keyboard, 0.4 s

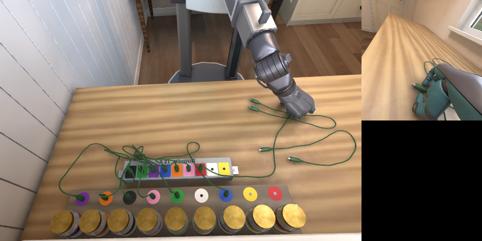R 370 586 429, 18 95 24, 81 0 -59, 7, tips 17 30 104, 18 66 105, 7 37 87, -8 32 78, -18 32 70. Base. Camera 582, -4 83 56, 100 5 0

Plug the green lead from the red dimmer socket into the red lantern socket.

> x7 thumb 0 4 0 index 1 -7 -1
